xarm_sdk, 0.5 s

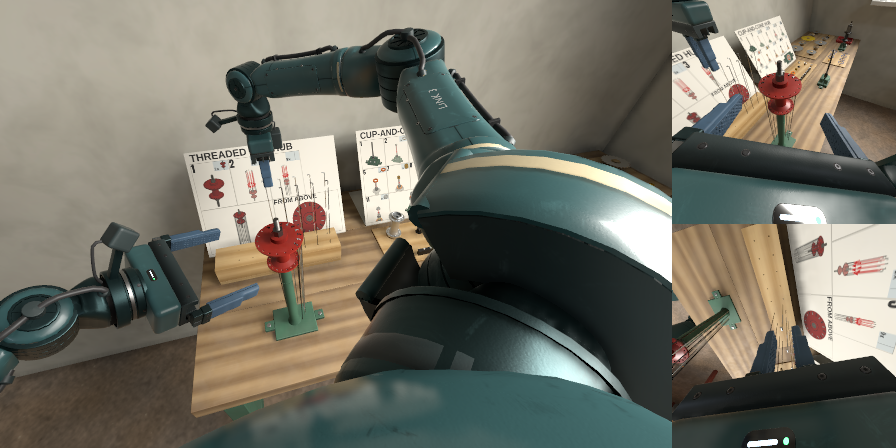R 530 -441 279, 0 -1 -100, 77 -64 1, 22. L 373 -209 314, -17 -92 -34, -94 25 -21, 110. Base. Head -55 43. Camera 77 -68 659, 42 -60 -68, -82 -57 0
right.set_servo_cartesian([529.7, -441.2, 278.9, 179.7, 0.2, 50.0])
right.set_gripper_position(173)
left.set_servo_cartesian([372.7, -209.2, 313.7, -148.5, -66.5, -134.4])
left.set_gripper_position(850)
base.move(0.0, 0.0, 0.0)
head.move(-55.3, 43.0)

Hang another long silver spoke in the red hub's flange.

right.set_servo_cartesian([529.5, -441.4, 279.0, 179.7, 0.2, 50.0])
right.set_gripper_position(3)
left.set_servo_cartesian([372.6, -209.2, 313.8, -148.4, -66.5, -134.5])
base.move(-0.1, -0.1, 0.0)
head.move(-55.2, 43.0)
